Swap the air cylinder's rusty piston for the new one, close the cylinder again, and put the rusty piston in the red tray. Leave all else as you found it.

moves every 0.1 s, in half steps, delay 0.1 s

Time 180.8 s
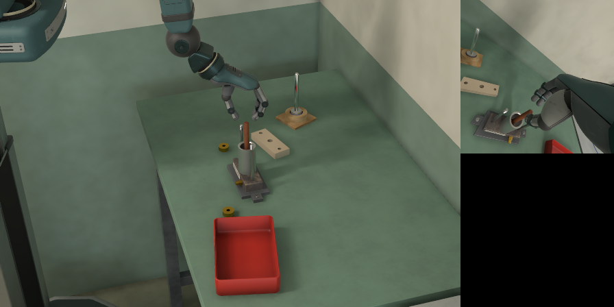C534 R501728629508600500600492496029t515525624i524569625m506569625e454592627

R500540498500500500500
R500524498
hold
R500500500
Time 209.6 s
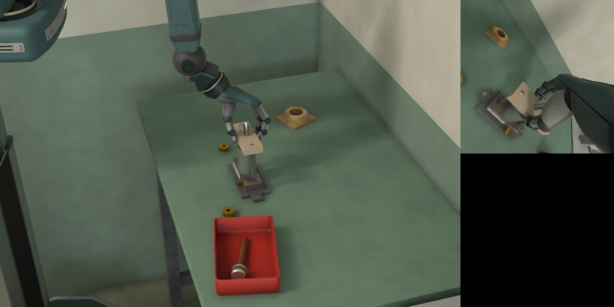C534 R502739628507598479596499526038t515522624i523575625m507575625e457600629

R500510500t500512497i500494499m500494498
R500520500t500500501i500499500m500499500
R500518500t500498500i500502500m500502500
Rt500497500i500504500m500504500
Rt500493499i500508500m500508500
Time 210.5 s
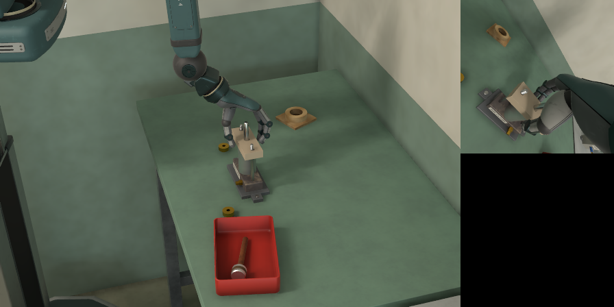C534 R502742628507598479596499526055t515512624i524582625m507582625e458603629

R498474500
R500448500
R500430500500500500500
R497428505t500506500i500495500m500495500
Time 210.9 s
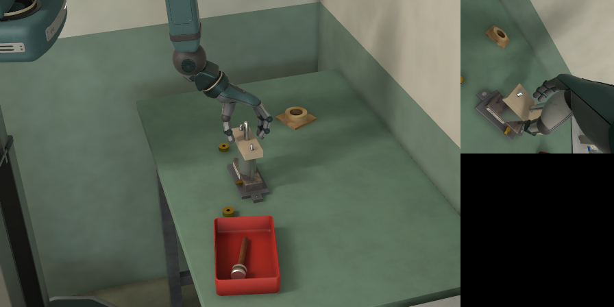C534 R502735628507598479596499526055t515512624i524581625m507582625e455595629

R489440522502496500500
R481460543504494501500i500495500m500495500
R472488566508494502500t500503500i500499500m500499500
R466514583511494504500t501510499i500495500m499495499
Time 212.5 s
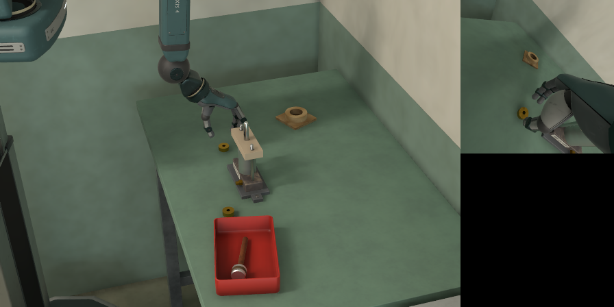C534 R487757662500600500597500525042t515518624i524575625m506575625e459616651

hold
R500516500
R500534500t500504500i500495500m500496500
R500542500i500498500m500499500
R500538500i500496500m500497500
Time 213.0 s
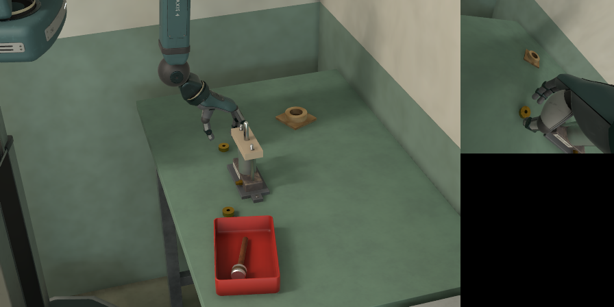C534 R487761662500600500597500525038t515520624i524573625m506573625e459621651

R500532500t500504500i500496500m500496500
R498528500
R500516500
Ri500499500
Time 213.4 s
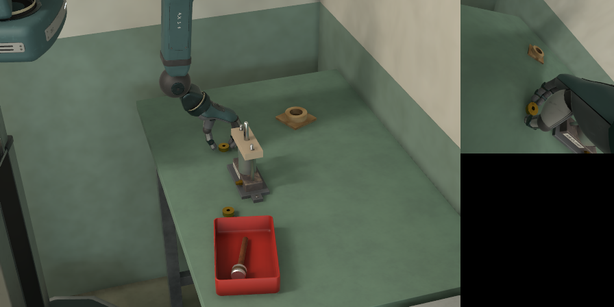C534 R487768662500600500597500525030t516524624i524569625m506569625e460627651

Rt500507499i500496499m500497499
Rt499500500i500499500m500500501
Rt500504500i500497500m500498500
Ri500497501m500497501
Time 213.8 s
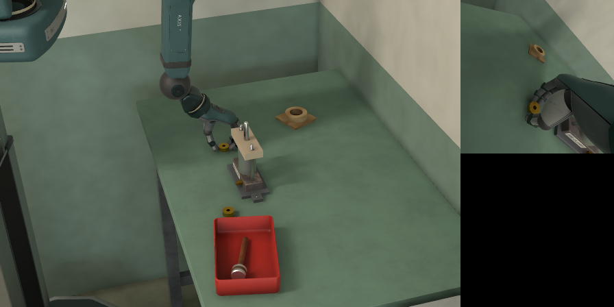C534 R487768662500600500597500525026t515527624i524567625m506568625e460627651

Rt500502501i500496500m500495500
Rt500498501i500500499m500495500
Rt500502499i500498499m500499499
Rt501509498i499496499m500498499
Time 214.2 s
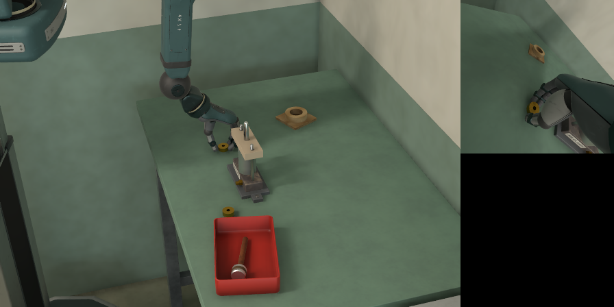C534 R487768662500600500597500525023t515526625i524565625m506564625e460627651

Rt501513497i499494499m500497498
Rt501511498
Ri499493498m500495498
Rt501510497
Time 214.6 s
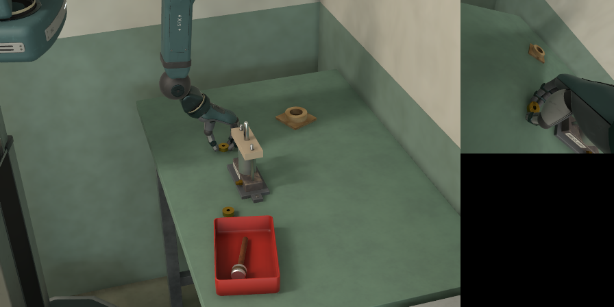C534 R487768662500600500597500525021t515529624i524564625m506565625e460627651

hold
Rt501511497
R500496500
R500476500t501512497
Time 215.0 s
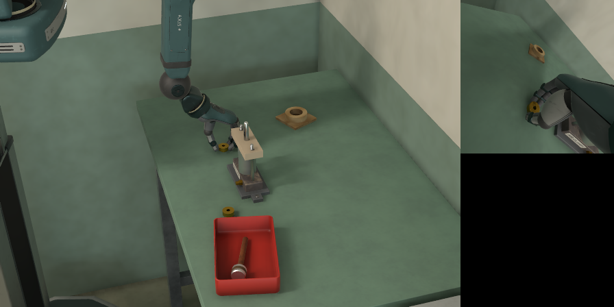C534 R487768662500600500597500525020t515529624i524564625m506564625e460627651

R500448498i499492499
R504422491500502500500i499492498
R508404483500504500500t501513496m500495498
R517398469500508500500t501515496i499491497m499494498
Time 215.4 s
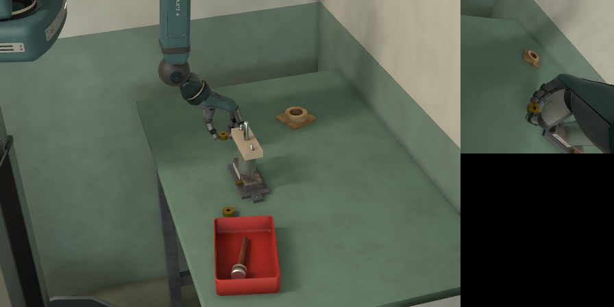C534 R487756661500600500597500524020t515529624i524564626m507564625e459618651

R524400456500512502500
R531408441500516502500
R535418432500518500500m500494498
R536440428500518500500
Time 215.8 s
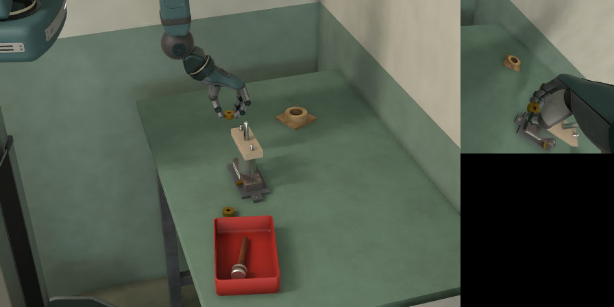C534 R493734650500600500599500514020t515529624i524563625m506564625e454594640

R535462432500516500500
R527494450500512500500
R514518470
R505518485
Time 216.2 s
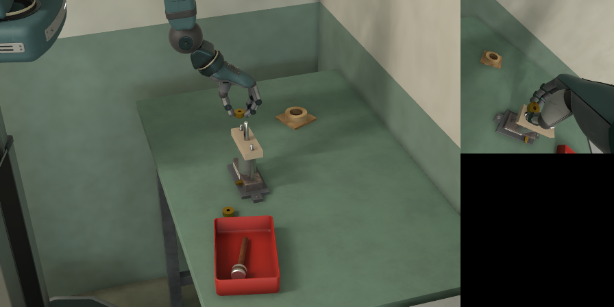C534 R499731640500600500600500505020t515529624i524563625m506564625e454592634

R501508494
R500500498500500500500
hold
hold
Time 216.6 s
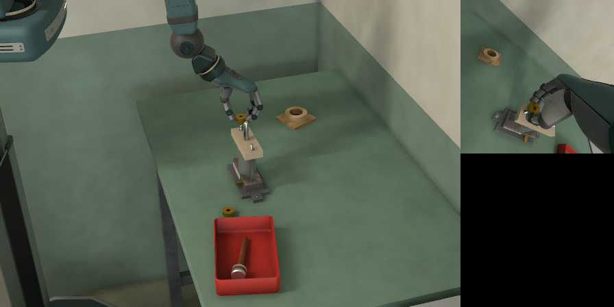C534 R499732639500600500600500505020t515529624i524563625m506564625e454593633

Rt503515495
hold
hold
R500504502
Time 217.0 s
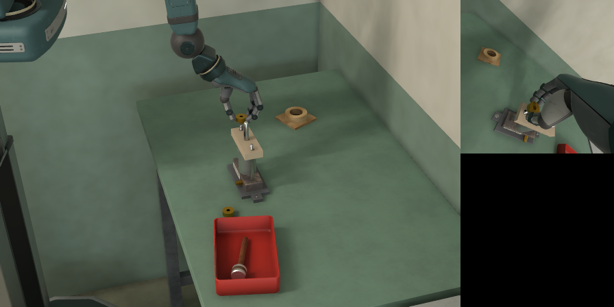C534 R499732639500600500600500505020t515529624i524564625m506564625e454593633

R502508502
R502510502
R500510500
R500510500
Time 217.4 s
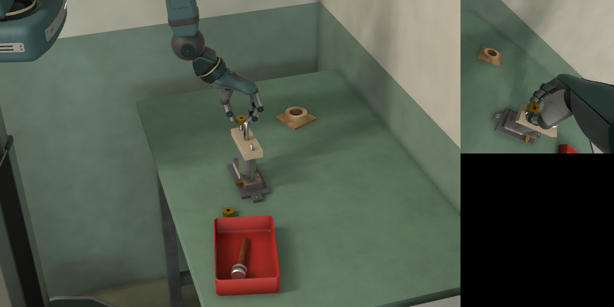C534 R499734639500600500600500505020t516529624i524564625m506564625e455595633

R500510500
R500510500
R500510500
hold
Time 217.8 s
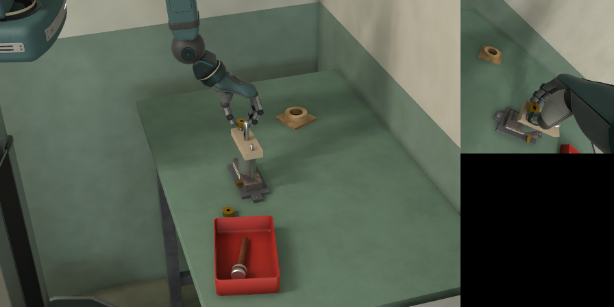C534 R499736639500600500600500505020t516529624i524563625m506564625e456597633

R500502500
Rt502515496i498491497m500496499
hold
Rt502511497i498493498m500497499
R500500500t501504499i500498499m500499499
R500502500t500499500i501501500m500501500
Rt500497500i501503500m500503500
Rt500495500i500505500m500505500
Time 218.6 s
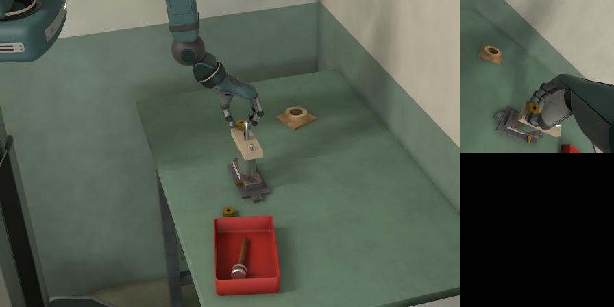C534 R499737639500600500600500505022t515527624i525564625m506565625e456597633

R506502499t500490500i499512500m500511500
R514502501t500493500i499509500m500509500
R521500517500496500500
R528500532500492500500
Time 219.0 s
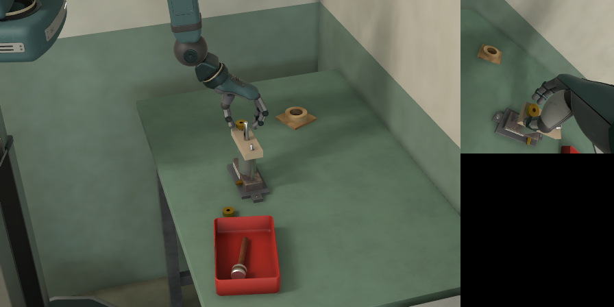C534 R502737640500600500600500506042t515518624i524575625m506575625e456598634

R537500528
R545500511t500503500
R543500489500504498500
R533500468500508498500t498506500
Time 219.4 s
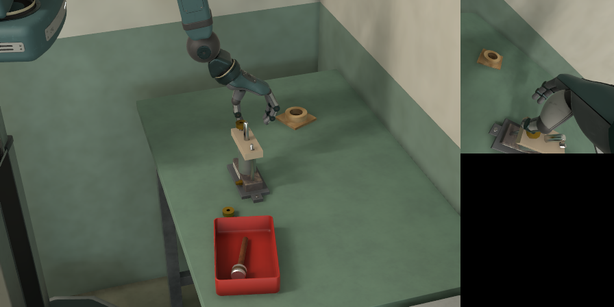C534 R509737643500600500600500507045t520515624i524575625m506576625e457600636

R509500455500510500500t494506500
R487502454500508500500t493502500
R465502470t493498500
R455502489500502500500
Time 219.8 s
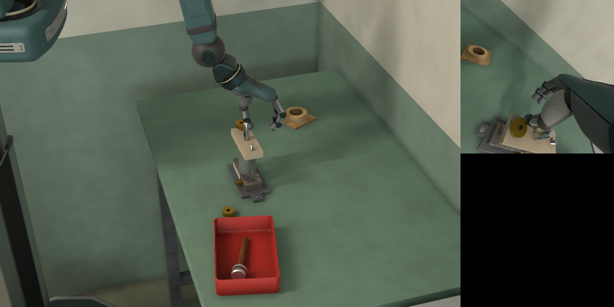C534 R509737635500600500600500502037t514524624i524575625m506576625e457599631

R459500512500498500500t498495500
R467502530500492500500t500494500
R487502542500490500500t504493501
R509500543500490500500t507496501
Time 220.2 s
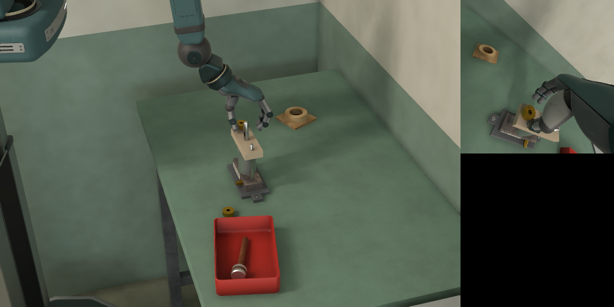C534 R502737640500600500600500506044t508516624i524575625m506576625e456598634

R532500531t508499501
R545500511t507504500
R543500489500504500500t504507500
R535500469500508500500t501509500
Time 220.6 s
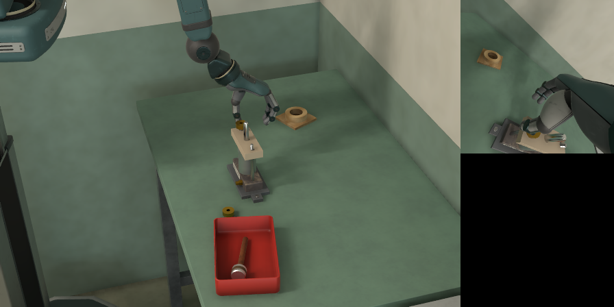C534 R509737643500600500600500508048t521512625i524575625m506576625e457600636

R513500458500510500500t496508499
R489500455500508500500t493505499
R466502468500506500500t491500500
R453502488500502500500t492496501
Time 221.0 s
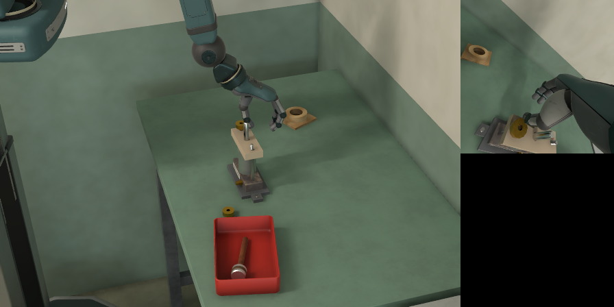C534 R509737635500600500600500501034t517527623i524575625m506576625e457599631

R456502513500496500500t495492501
R467502532500492500500t498490501
R487502542500490500500t503491501
R509502543500490500500t507495501
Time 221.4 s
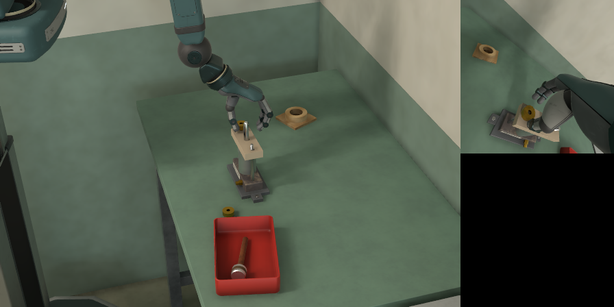C534 R502737640500600500600500506044t508516624i524575625m506576625e457598634

R532502531t508499501
R545500511t507503500
R544500487500504500500t505507500
R533500468500508500500t501509499
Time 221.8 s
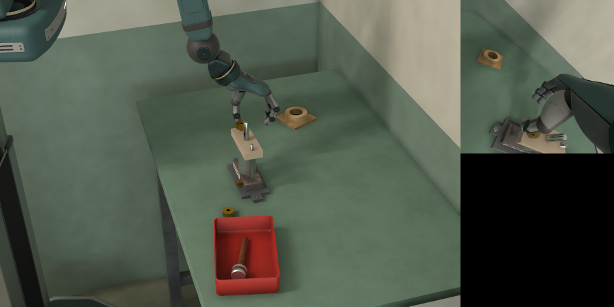C534 R509738643499600500600501507049t521511625i524575625m506576625e457600636

R513500458500510498500t496509499
R489500455500508498500t492505500
R468502469500504500500t490500500
R453504488t492496501
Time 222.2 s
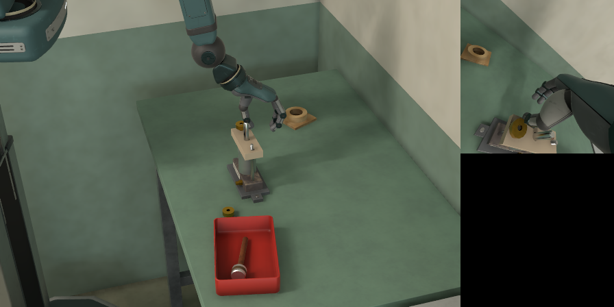C534 R510737636500600500600500502035t519525623i524575625m506576625e457600632

R456504513500496500500t494493501
R467502532500492500500t498491501
R489502543500490500500t502492501
R509500543500492500500t507495501
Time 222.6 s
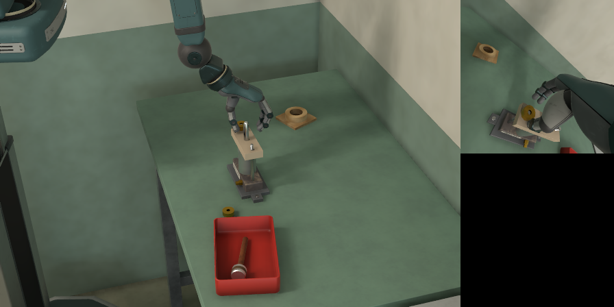C534 R502738640500600500600500506044t507516624i524575625m506576625e457599634

R530500531500494500500t508499501
R544500513t508504500
R545500489500504500500t505507500
R537500471500508500500t501510499
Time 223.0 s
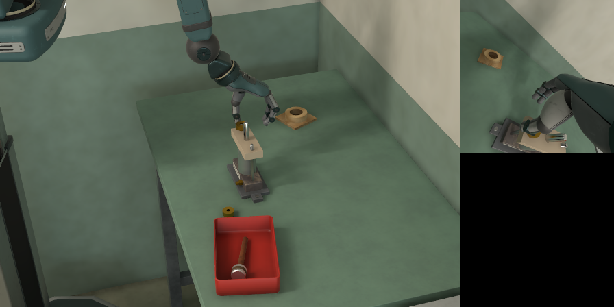C534 R509738643500600500600500508049t520511625i524575625m506576625e457600636

R520500474t497509499
Rt493506499
Rt493502500
R500500502t495500500
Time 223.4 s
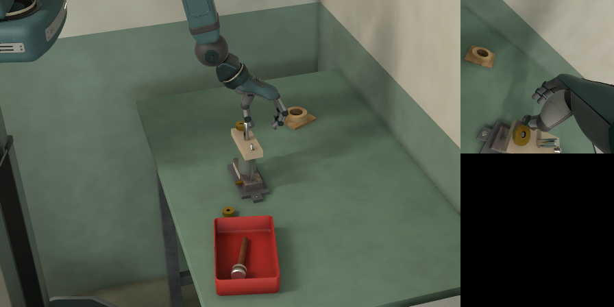C534 R512738640500600500600500505039t517521624i524575625m506576625e458601634

R500500498t498498500
R493500482500504500500t500497500
R482500468500508500500
R467500473t500496501
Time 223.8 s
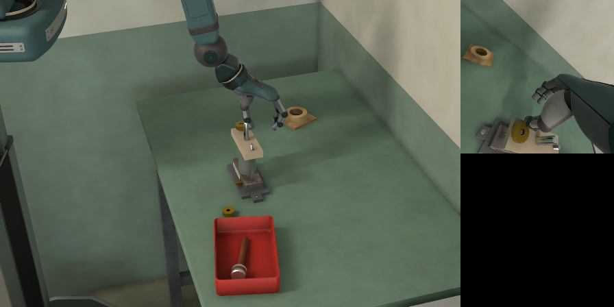C534 R511738637500600500600500503038t516523623i524575625m506576625e457600632

R456502487
R457502511500498500500t500492501
R467502530500494500500t502492501
R487500542500490500500t504494501
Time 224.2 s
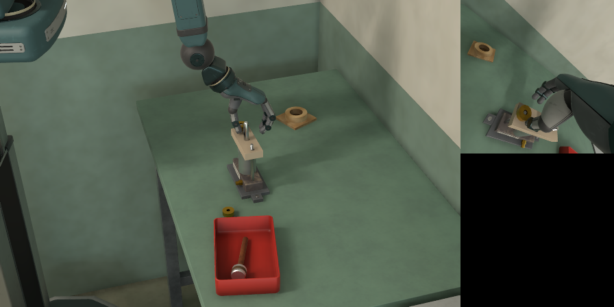C534 R503738637500600500600500503042t511518624i524575625m506576625e457599631

R509500543500490500500t506498501
R528500530t504501500
R540500512t503503500
R540500492500502500500t501504499
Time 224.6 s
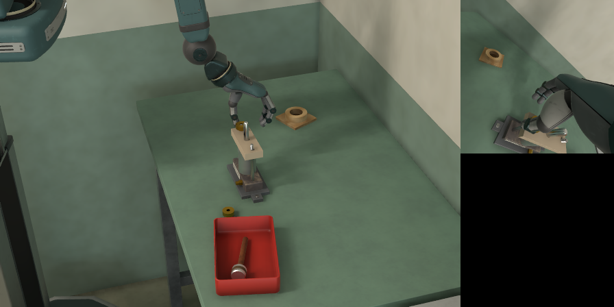C534 R507738644499600500600501508048t519512625i524575625m506576625e457600636

R534500472500506498500t498506499
R513500458500508500500t495506499
R493500454500510500500t492503500
R470502467t491499500
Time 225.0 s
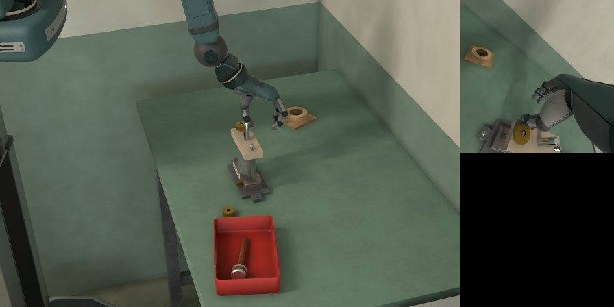C534 R511738638500600500600500504038t521522624i524575625m506576625e457601633

R454502484t493496501
R449502508500498500500t495494501
R456502524500494500500t499493501
R474500519t502494501
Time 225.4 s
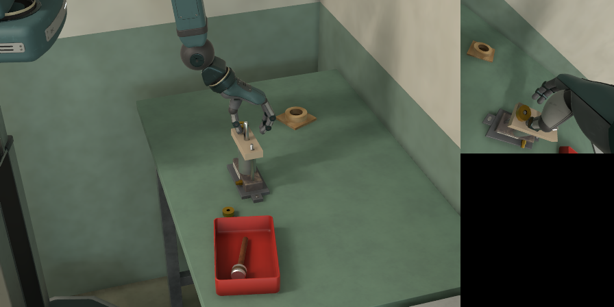C534 R502738637500600500600500503041t510519624i524575625m506576625e457599632

R490500508t503497500
Rt503500500
hold
R500496500t502502500
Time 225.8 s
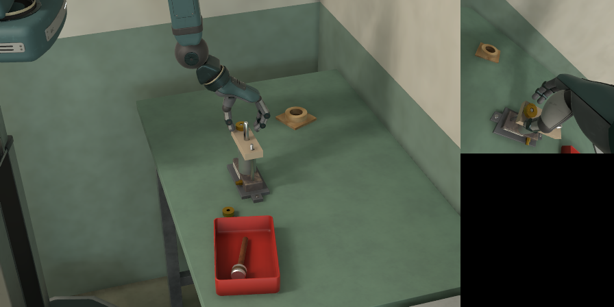C534 R501738638500600500600500504044t513517624i524575625m506576625e457599633

R498474500
R499450496
R494434478500504500500
R488432459500510500500
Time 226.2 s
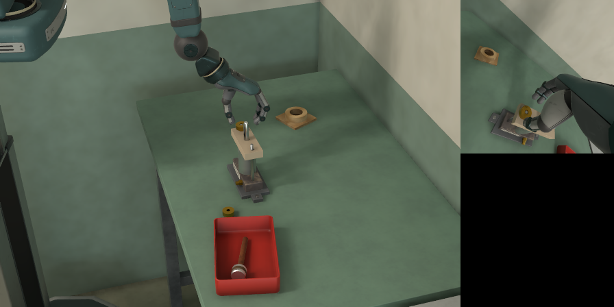C534 R501731638500600500600500504042t515518625i524575625m506576625e455594633

R483446433500516500500
R479468414500520500500
R477500403500524500500
R476528401500524500500
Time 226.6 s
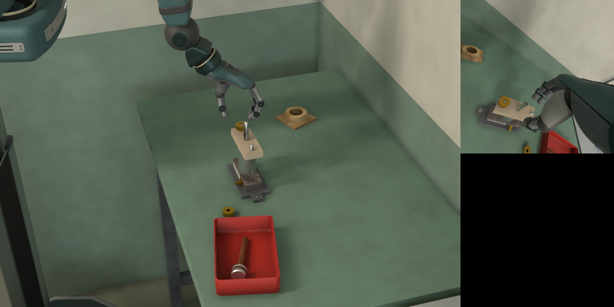C534 R497723621501600500599499489042t515518625i524575625m506576625e449584622

R476554407500522502500
R480568418500520502500
R482580429500516500500
R484588438498514500500
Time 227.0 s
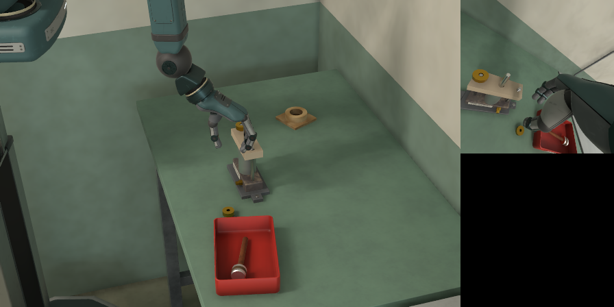C534 R493734606499600500597501476042t515518625i524575625m506576625e452592613

R486592448498512500500
R488588459500510500500
R490572469500508500500
R494552480
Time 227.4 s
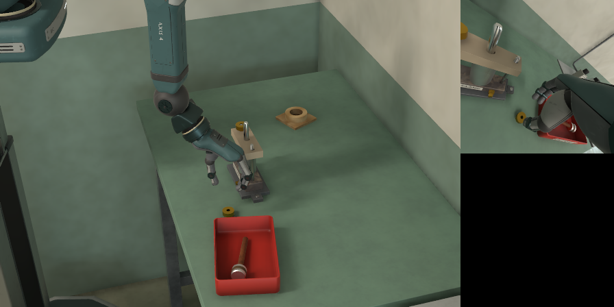C534 R490754596499600500595501468042t515518625i524575625m506576625e457613603

R496526489
R499508496
hold
hold
hold
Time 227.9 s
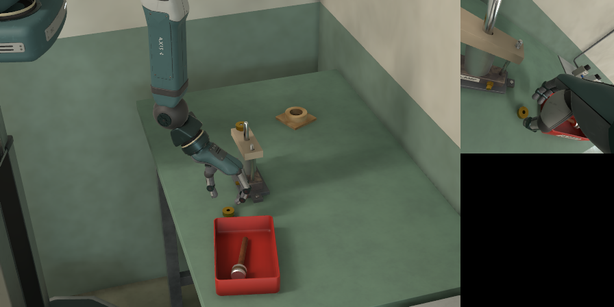C534 R490757595499600500595501467042t515518625i524575625m506576625e457616602

R500516500
R502534500t500505500i500496500m500496500
R502540500
R500538500t500505500i500496500m500496500
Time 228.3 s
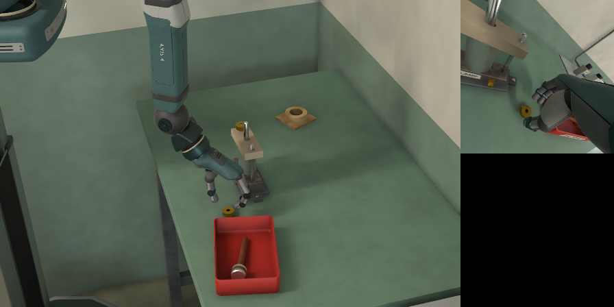C534 R490762595499600500595501468036t515521625i524572625m506573625e458621602

R500532500t500504500i500496500m500496500
R500526500t500503499i500499500m500499500
R500516500t500502500i500498500m500497500
R500506500t501505499i500498500
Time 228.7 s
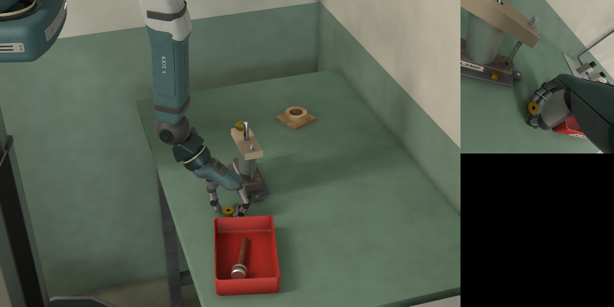C534 R490768595499600500595501468029t515525624i524570625m506570625e458627602

Rt500499500i500501500m500501500
Rt500504499i500498500m500498500
Rt501509498i499495499m500496499
Rt501514497i499492499m500492498
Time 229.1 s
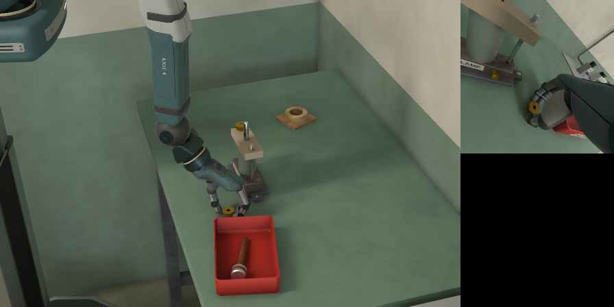C534 R490768595499600500595501468023t515529623i524567625m506567625e458627602

Rt500496501i500501500m500496500
Rt500498501i500499500m500500501
Rt500505499i500497499m500499500
Rt501512497i500494499m500496498
